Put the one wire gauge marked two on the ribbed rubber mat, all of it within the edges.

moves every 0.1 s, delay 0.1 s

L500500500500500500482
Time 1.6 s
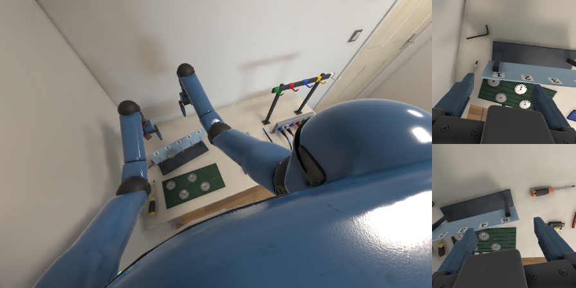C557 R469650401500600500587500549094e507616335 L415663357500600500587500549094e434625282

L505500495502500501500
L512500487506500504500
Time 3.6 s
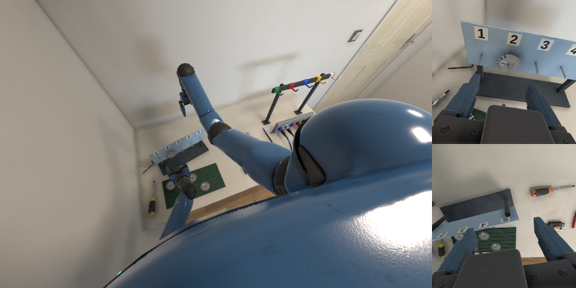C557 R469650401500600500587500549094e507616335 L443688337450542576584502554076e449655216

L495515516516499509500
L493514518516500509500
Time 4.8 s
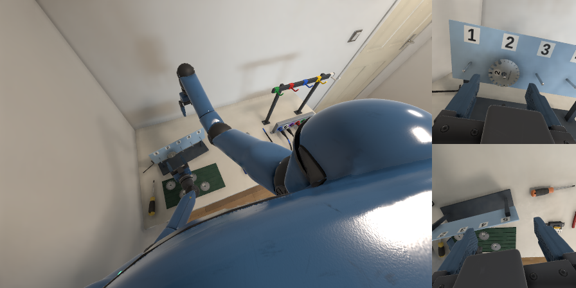C557 R469650401500600500587500549094e506616335 L438697349445504583583500556076e454653235

L488499517
L490499515500501500500
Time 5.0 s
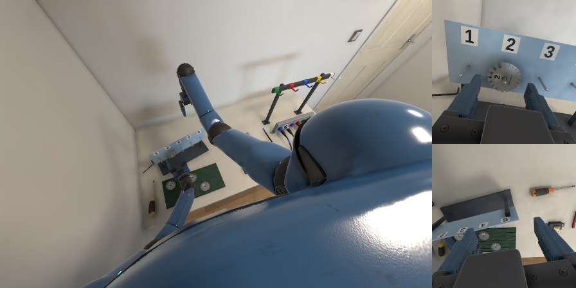C557 R469650401500600500587500549094e506616335 L435697353445503583583500556072e454652237

L493499510
L496500505
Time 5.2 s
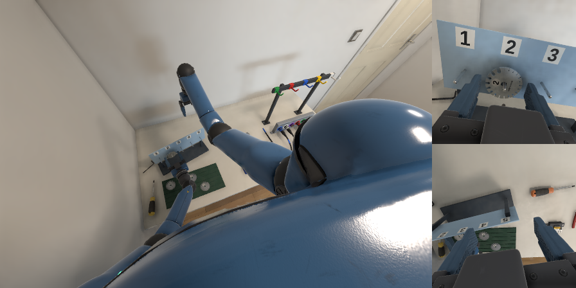C557 R469650401500600500587500549094e507616335 L433697356445503584584500555072e454651240

hold
hold
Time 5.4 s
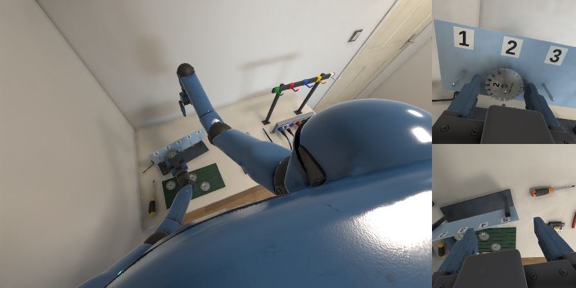C557 R469650401500600500587500549094e507616335 L433697357445503584584500555072e454651242

L501499499500500500460
L501499499500500500460
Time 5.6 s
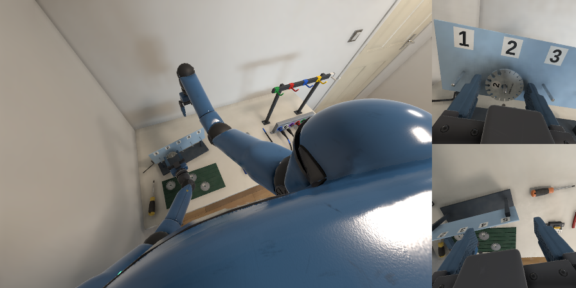C557 R469650401500600500587500549094e506616335 L433697357445503584584500555072e454651242

L500500500500500500460
hold
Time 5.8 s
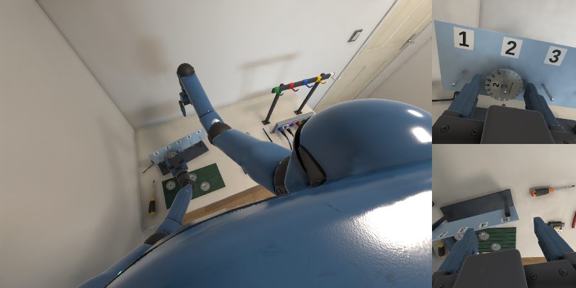C557 R469650401500600500587500549094e507616335 L433697357445504584584500555071e454651242

L500500500500500500460
L500500500500500500490
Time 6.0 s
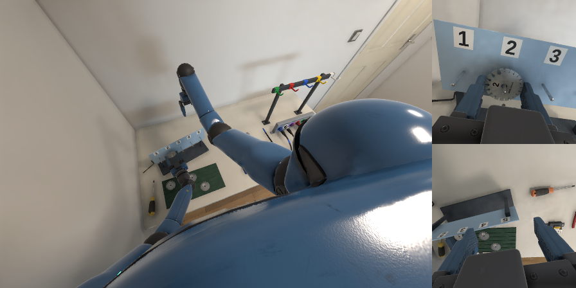C557 R469650401500600500587500549094e507616335 L433697357445503584584500555059e454651242

L500500500500500500490
L500500499500500500490
hold
hold
L500500500
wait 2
L503499495
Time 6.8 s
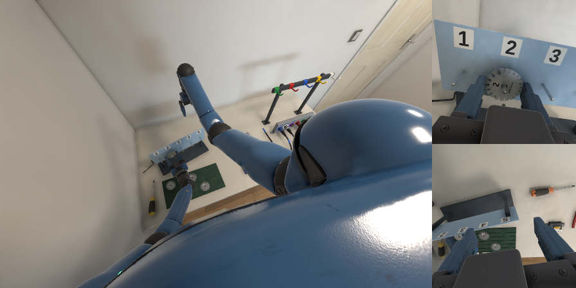C557 R469650401500600500587500549094e506616335 L433697357445503584584500555059e454651242

L507498489
L510497485
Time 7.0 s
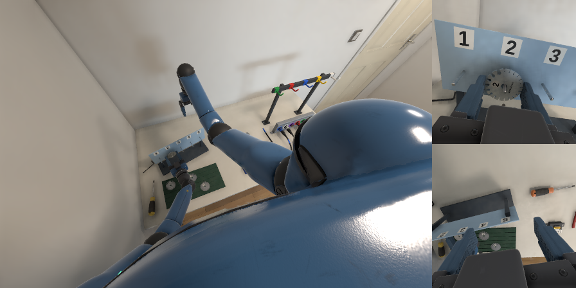C557 R469650401500600500587500549094e506616335 L433697356445504584584500555059e454651241

L511499483499500500500
L511502485493501497500
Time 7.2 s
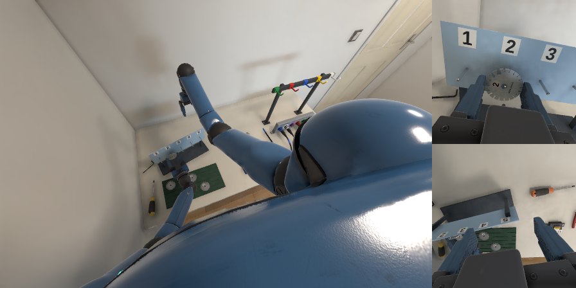C557 R469650401500600500587500549094e507616335 L436697353445504584584500555059e454652237

L512504488487501493500
L515506491485502492500
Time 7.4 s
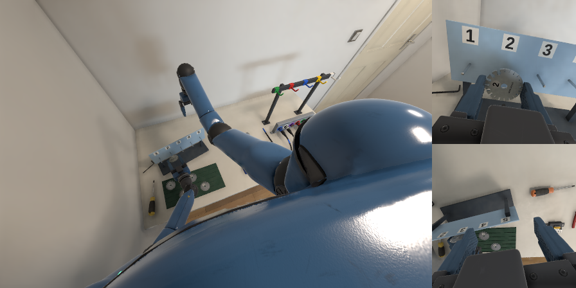C557 R469650401500600500587500549094e507616335 L437697350445506584584501555059e453653232

L517507493484503492500
L520508494483502492500
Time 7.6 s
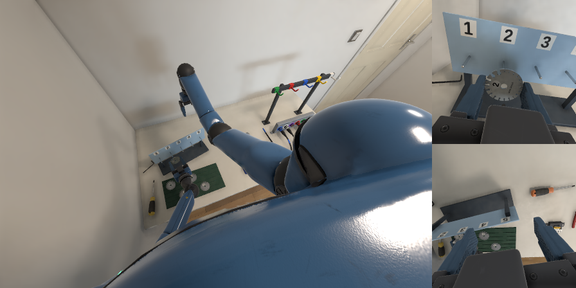C557 R469650401500600500587500549094e507616335 L441698347448522582585502553059e453654228

L523509494483502492500
L526511495484502491500
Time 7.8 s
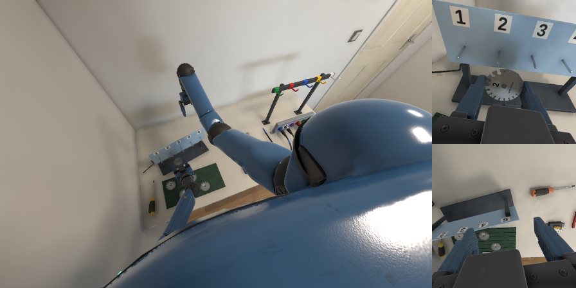C557 R469650401500600500587500549094e507616335 L445700346451535580586503551059e452654226

L526511495484502491500
L528512496483503492500
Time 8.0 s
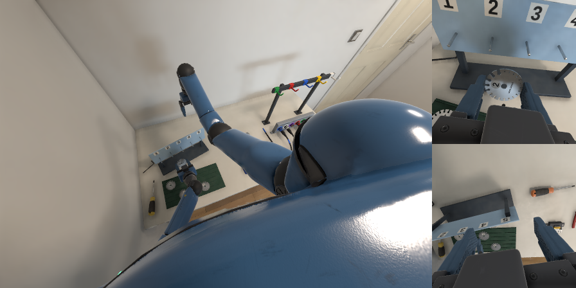C557 R469650401500600500587500549094e507616335 L451703345455548575587504550059e453654227

L529513496483503492500
L528514496483502491500
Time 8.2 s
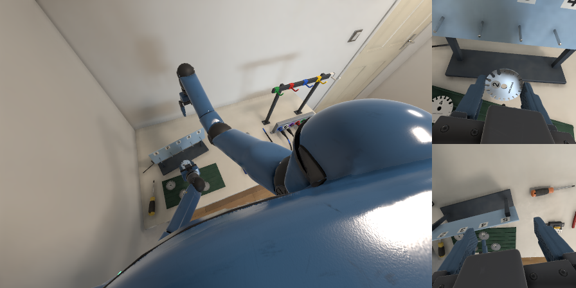C557 R469650401500600500587500549094e506616335 L457705344460560569588504547059e454654229

R500500500 L528514497483502491500
L527515497483502491500
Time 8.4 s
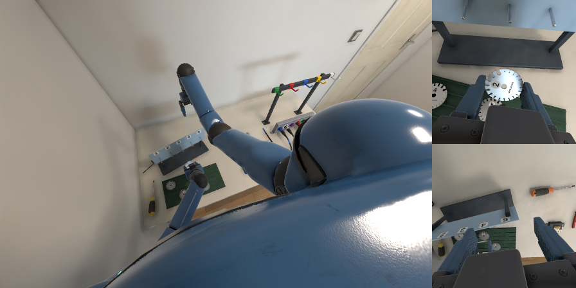C557 R469650401500600500587500549094e507616335 L464708343465571562589504545059e456653233

L526516497483502492500
L525516497484502492500
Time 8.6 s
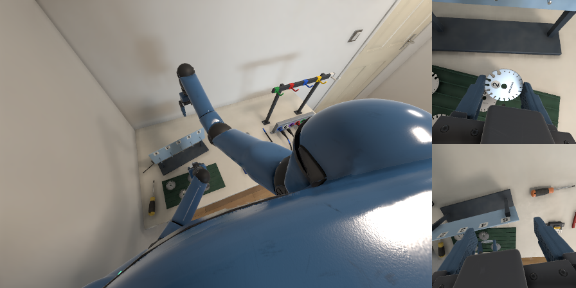C557 R469650401500600500587500549094e506616335 L470712342471580552590504543059e458652238

L523517497484502491500
L521518497483502491500
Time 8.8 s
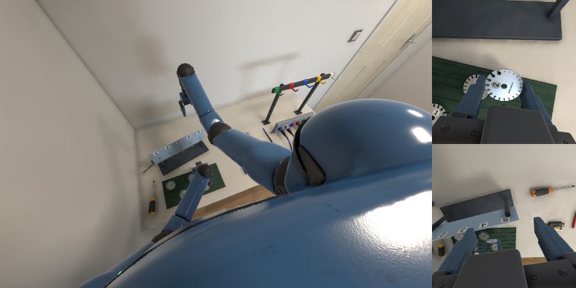C557 R469650401500600500587500549094e506616335 L475715342477588542591504541059e460650243

L518519497483502491500
L514520497484502492500
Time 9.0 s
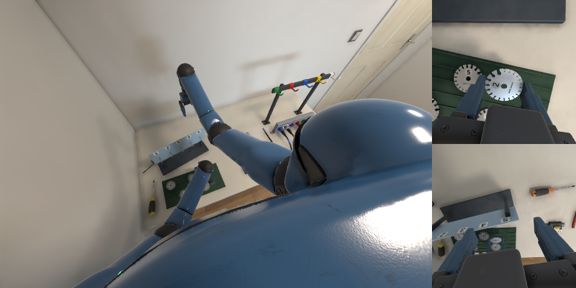C557 R469650401500600500587500549094e506616335 L480720341484594531592503539059e462647250

L511519497484502492500
L507515497487502493500
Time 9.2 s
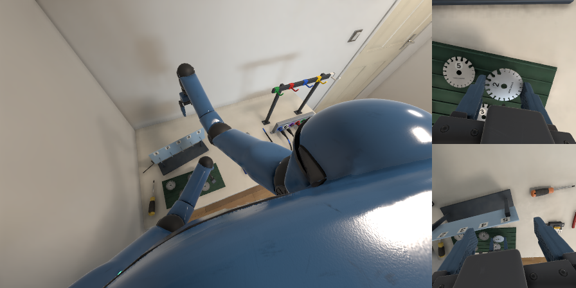C557 R469650401500600500587500549094e506616335 L483723340489597522592502538059e464644257

L504511497491501495500
hold
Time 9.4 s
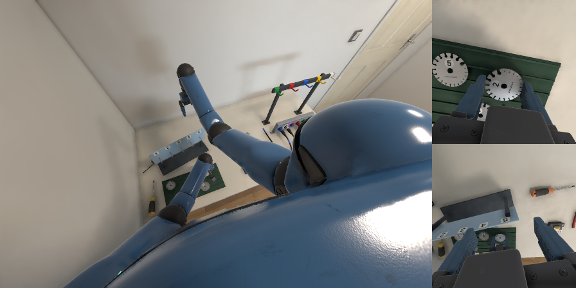C557 R469650401500600500587500549094e506616335 L485728340496600509593501536059e465640264

L500500500499500499500
hold
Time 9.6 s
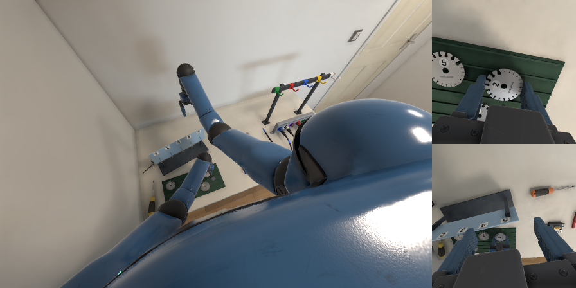C557 R469650401500600500587500549094e506616334 L486730339498600505593500536059e465638266

hold
hold
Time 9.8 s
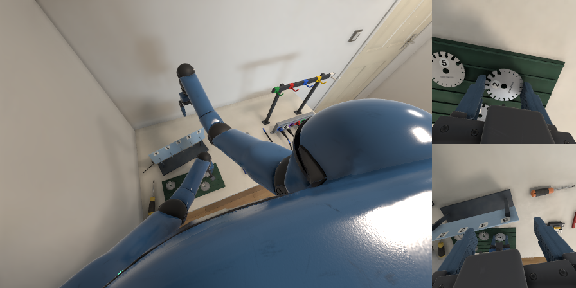C557 R469650401500600500587500549094e506616335 L485729339498600505593500536059e465638267

L500502500
L500503500
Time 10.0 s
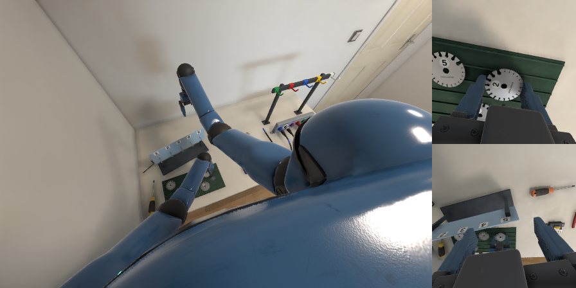C557 R469650401500600500587500549094e507616335 L485729339498600505593500536059e465638267

L500503499
L501502499
